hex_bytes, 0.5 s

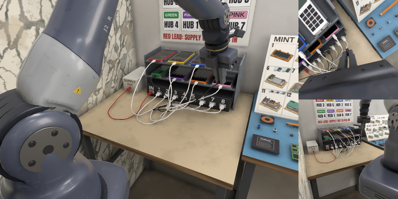R 230 294 637, 24 95 19, 61 0 -79, 8. Base. Camera 471, -3 49 87, 100 7 0

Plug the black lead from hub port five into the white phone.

9BA6DB7B29487FD40BFED800800800
